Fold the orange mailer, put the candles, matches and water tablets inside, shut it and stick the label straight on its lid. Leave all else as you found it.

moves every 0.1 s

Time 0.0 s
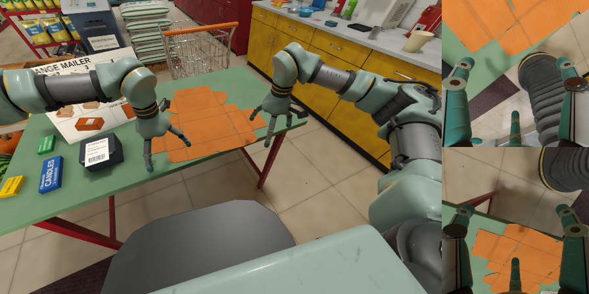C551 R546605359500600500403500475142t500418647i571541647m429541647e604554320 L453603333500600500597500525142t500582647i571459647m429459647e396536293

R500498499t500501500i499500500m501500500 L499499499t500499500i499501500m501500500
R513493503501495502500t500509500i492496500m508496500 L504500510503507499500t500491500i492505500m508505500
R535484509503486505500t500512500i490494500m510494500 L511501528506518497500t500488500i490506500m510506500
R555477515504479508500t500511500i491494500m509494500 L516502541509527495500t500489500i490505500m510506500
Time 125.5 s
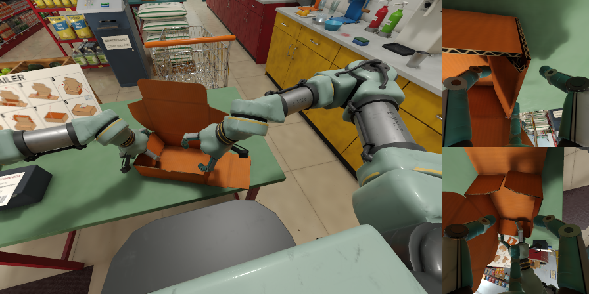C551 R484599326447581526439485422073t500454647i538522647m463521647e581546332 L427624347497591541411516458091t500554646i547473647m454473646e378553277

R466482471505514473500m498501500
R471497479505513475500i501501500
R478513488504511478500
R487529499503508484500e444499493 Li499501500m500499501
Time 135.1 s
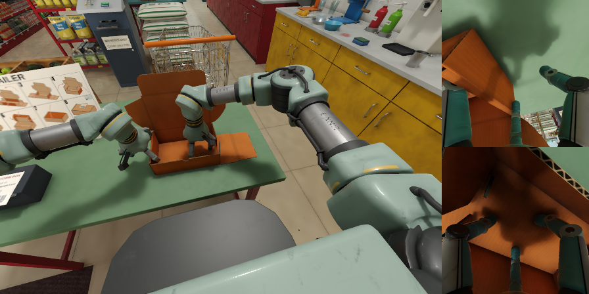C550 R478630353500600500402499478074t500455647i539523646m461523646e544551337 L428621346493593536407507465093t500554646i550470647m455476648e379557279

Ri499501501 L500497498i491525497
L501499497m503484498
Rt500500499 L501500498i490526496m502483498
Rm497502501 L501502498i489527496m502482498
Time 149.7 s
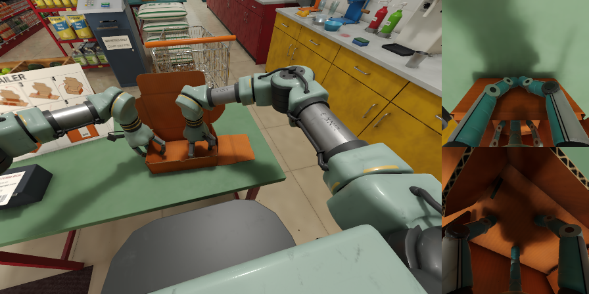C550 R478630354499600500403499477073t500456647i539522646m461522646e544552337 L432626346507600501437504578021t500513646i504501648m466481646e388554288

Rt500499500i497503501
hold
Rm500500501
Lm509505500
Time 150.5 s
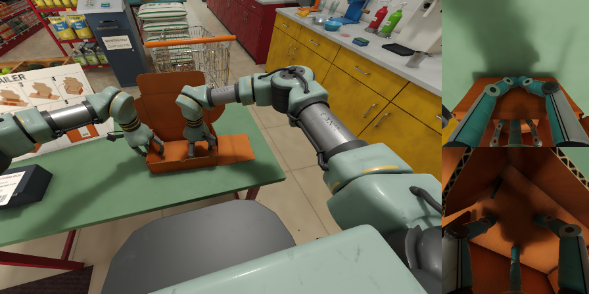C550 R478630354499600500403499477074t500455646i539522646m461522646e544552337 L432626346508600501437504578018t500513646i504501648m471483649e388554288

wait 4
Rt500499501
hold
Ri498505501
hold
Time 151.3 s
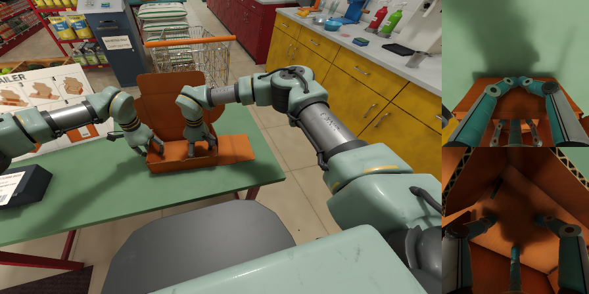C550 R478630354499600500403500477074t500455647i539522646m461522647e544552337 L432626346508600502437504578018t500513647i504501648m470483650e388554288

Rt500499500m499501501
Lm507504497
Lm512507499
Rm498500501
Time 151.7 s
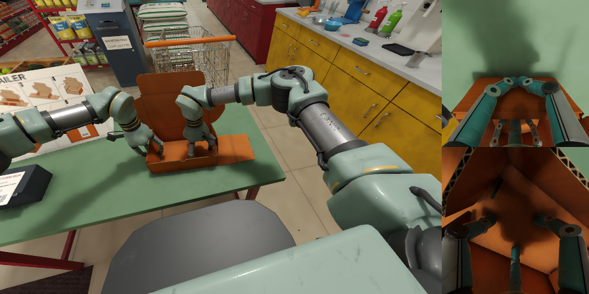C550 R478630354499600500403499477074t500455647i539522646m461523647e544552337 L432626346508600501437504578015t500514647i504501648m475486649e388554288

Rt500499500 Lm506503501
Li490502495m501501500
hold
Li490503495
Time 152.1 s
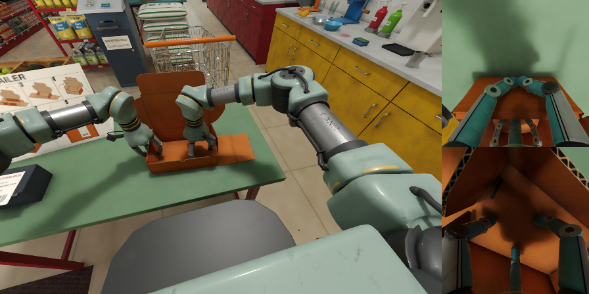C550 R478630354499600500403499477074t500455647i539522646m461522647e544552337 L432626346508600501437504578014t500514647i504501648m476487650e388554288

hold
hold
Ri499505501
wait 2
Rm497501501 Lm512506498
Lm513507497
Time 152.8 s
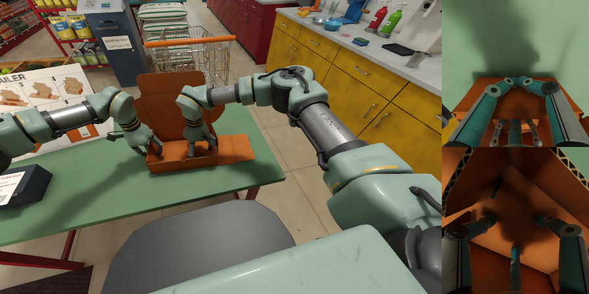C550 R478630354499600500403499477074t500455647i539522646m461523647e544552337 L432626346508600501437504578011t500514647i504501648m479488650e388554288

Lm511506498
Li489503494m506503498
Lm504502498
Ri499505502
hold
Rm497500501
hold
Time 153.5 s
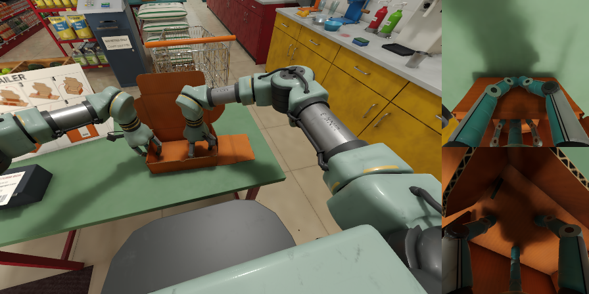C550 R478630354499600500403499477074t500455647i539522647m461523647e544552337 L432626346508600501437504578010t500514647i504502648m481489650e388554288

hold
Lm516509493
Lm517509492
Ri500505501 Lm515508493
Li488502494m512507494
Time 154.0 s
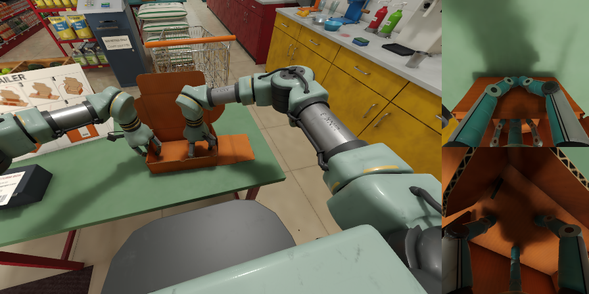C550 R478630354499600500403499477074t500455647i539522647m461523647e544552337 L432626346508600501437504578008t500514647i504502648m484491649e388554288

hold
Rm496500501
Lm512506494
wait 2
Lm516509492
Ri501505502 Lm516509491
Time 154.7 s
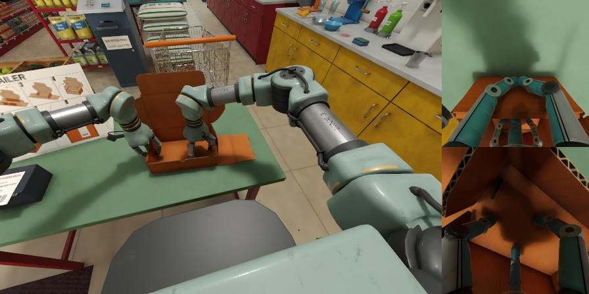C550 R478630354499600500403499477074t500455647i539523646m461522647e544552337 L432626346508600502437504578008t500514647i504502648m485492649e388554288

hold
Lm515508492
Ri501505501
hold
Rt500500501
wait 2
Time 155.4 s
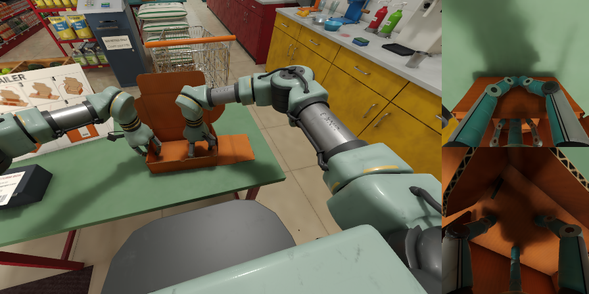C550 R478630354500600500403500477074t500455647i538523646m461523647e544552337 L432626346508600502437504578008t500514647i504503648m485492649e388554288

Ri502505501 L500498500
Rt500499500 L500499499
L499500499
L499502499
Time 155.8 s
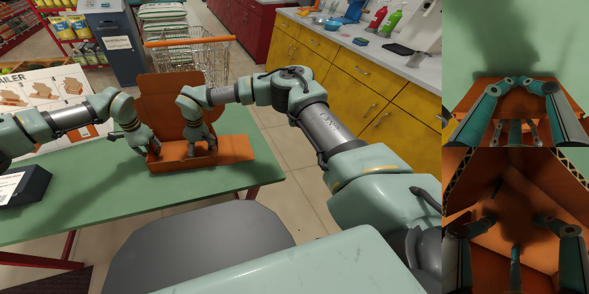C550 R478630354500600500403500477074t500455647i539523646m461523647e544551337 L432626346508600502438504578007t500514647i504502648m485492649e388554288

L499503500
L500504500
Rm496500501 L500504500
L500505500
Ri503504502
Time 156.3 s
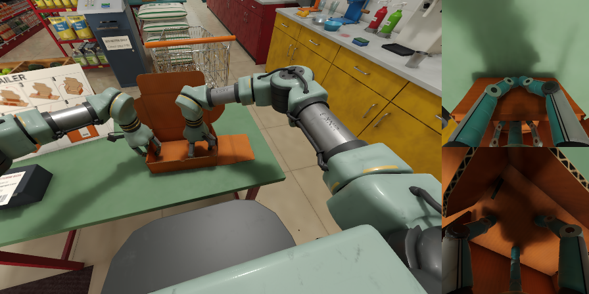C550 R478630354499600500403499477074t500455647i538523646m461523647e544552338 L432627346509600502437504578007t500514647i504502648m486492648e388555288

hold
hold
L500505499
L500507499
L500508499
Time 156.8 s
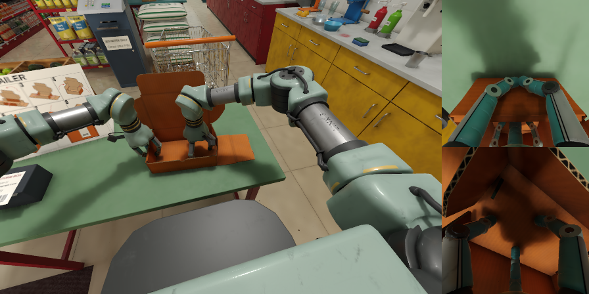C550 R478630354499600500403499477074t500455647i538523647m461523647e544552338 L432627346509600502438504578007t500514647i504503647m487493648e388555288

Rm495500501 L500509499
Rt500498500i504504502 L499510499
L499511499
L499511499
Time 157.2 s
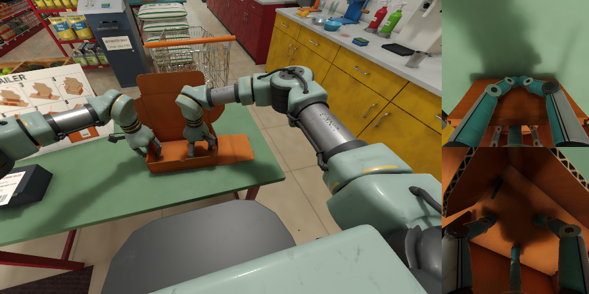C550 R478630354499600500403499477074t500455647i538523647m461523647e543552338 L432628347509600502438504578007t500515647i504503647m487492647e388556288

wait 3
Rt500499500
Ri505504501
hold
hold
L499506498t500498499i494500497m507504497
Rm495499501 L499504498t500499500i499500500m501500500
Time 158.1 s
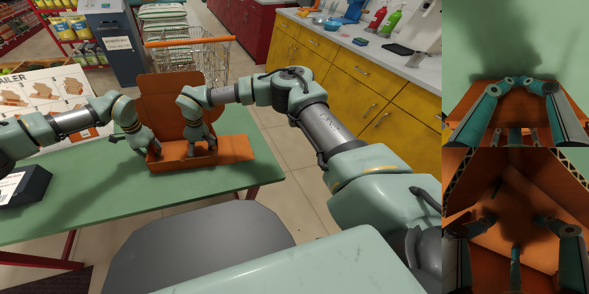C550 R478630354499600500403499477074t500455646i538523646m461523647e544552338 L432629347509600502438504578007t500515647i504503647m487492647e388556288

L499502498t500502500i502499500m499499500
L500499498t500503500i503498500m498499500
Rt500501500i505504502 L500496499t500504499i504497499m498499499
Rt500501500 L500495499t500507500i510493500m495497499
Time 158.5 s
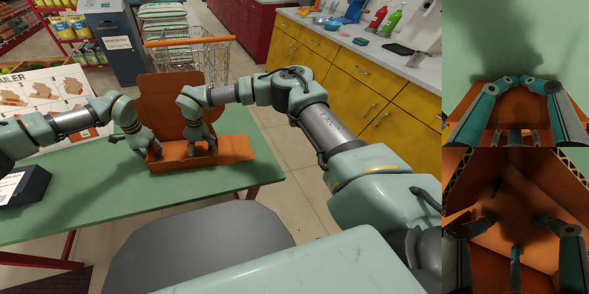C550 R478630354499600500403499477074t500454646i539522646m461522647e544552337 L432629346509600502438504578014t500518647i506502647m482490648e388556288

Lt500510500i517487500m491495498
L500497499t500506500i514488500m492496498
Lt500501500i508492500m495497498
Ri506504501 Li503496500m499499498
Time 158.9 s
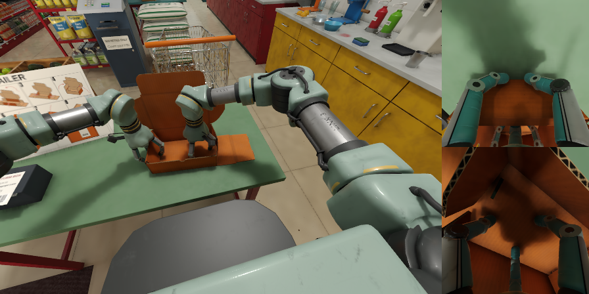C550 R478630354499600500403499477074t500454646i539522647m461522647e544552337 L432628346508600502437504578039t500526647i521489647m472484647e388556288

hold
Lm503502499
Lm504502499
Ri506504502 L500499500500501500500t500506500i505497500m500500499
L499497499503507502500t500514500i512492500m491495500
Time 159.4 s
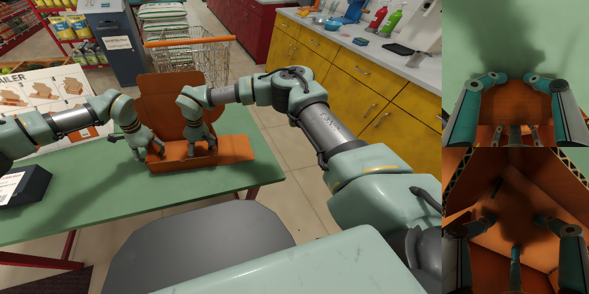C550 R478630354499600500403499477074t500454646i539523646m461523647e544552337 L432628346509600502438504578041t500526647i523487647m471483646e388555288

L497496498507513504500t500521500i518489500m482489500
Rm494500501 L496495497510516506500t500517500i516491500m481489499
Rt500501501 L496495497510516507500t500510499m485491498
L497494498510515508500
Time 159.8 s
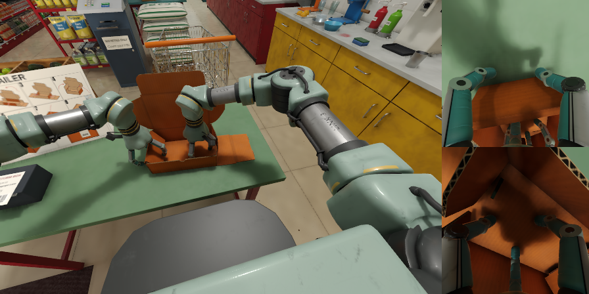C550 R478630354499600500403499477074t500454646i539523646m461523647e544552337 L430626345504599510450494587082t500547647i540477647m453473646e385553285

L498493500511515509500m497497500
Rt500501500 L498493501511514509500m501499501
L499493501511513510500m504501501
L498492501511512510500m506502501
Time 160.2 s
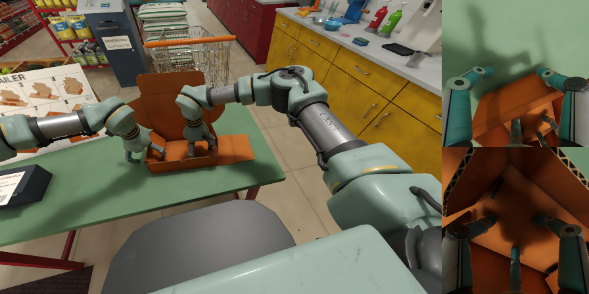C550 R478630354499600500403499477074t500455647i539523647m461523647e544552337 L429624346495597525471475592090t500549646i542476647m446470645e383550284

L499491500511511511500m508503501
L499491500511509510500m509503501
L499491500510507510500m509504501
L499491500509505510500m509504501
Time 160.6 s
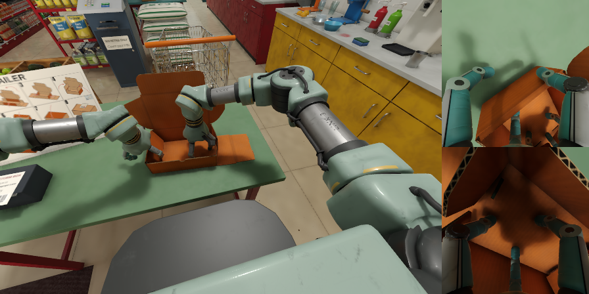C550 R478630354499600500403499477074t500455647i539523647m461523647e544552337 L428621346487591539487459590086t500549646i542476647m451472646e382547283

L499490500509504510500m509504501
L500490500508505510500
L500490500506507509500m507503500
Rt500501499i506503501 L502491501503510509500
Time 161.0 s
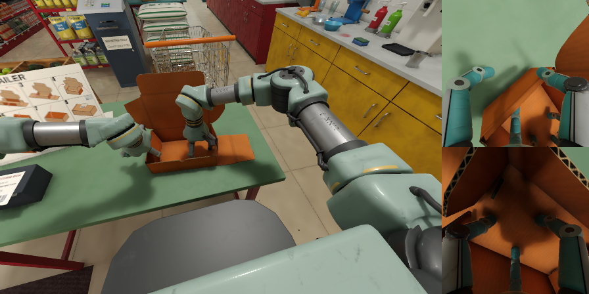C550 R478630354499600500403499477074t500455647i539523647m461523647e544552337 L428617347479584550498449586083t500549646i542476647m455474647e383544284

Rm494499500 L503493502501512510500
L503495502497514510500
Ri506503502 L502496502494514509500
Rt500499501 L501497501492512506500m506500499
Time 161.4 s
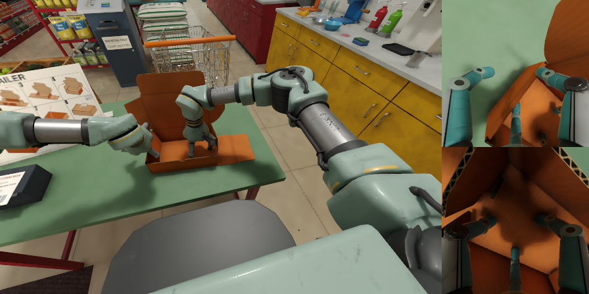C550 R478630354499600500403499477074t500456646i539523646m460522646e544552337 L429615348477583552519452586083t500549646i542476647m455476647e385540286

Rm495499501 L500499500492510504500
L499499499m507499499
Lm506498500
Rt500498501m497500502 Lm506497500
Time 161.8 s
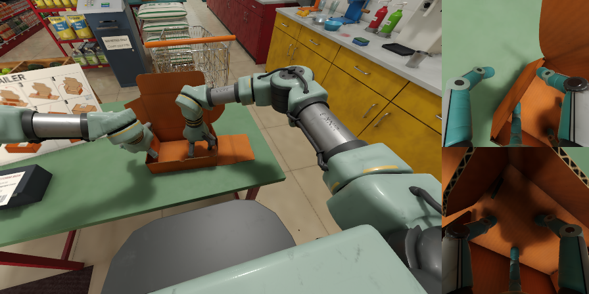C550 R478630354499600500403499478075t500456646i539523646m459522646e544552337 L429615348479585548527458586082t500549646i542476647m455477646e386539286

Lm506496500
hold
Rm498501501 L499500499m506495500
Rt500497500 L498501499499501500500
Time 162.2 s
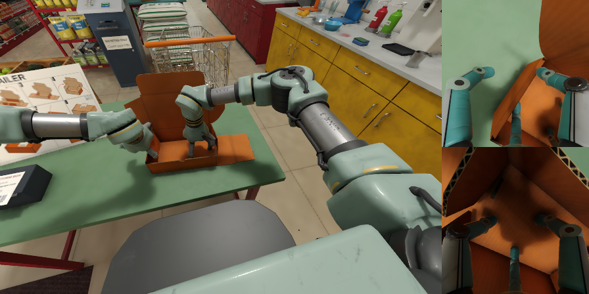C550 R478630354499600500403499478074t500456647i539522647m460522647e544552337 L429615348479585548527458586082t500549646i542476647m455477647e386539286

L497502499498502501500m506495499
Rm499501501 L496503498m506495499
L496504498499502501500m506494499
L497506498499501501500
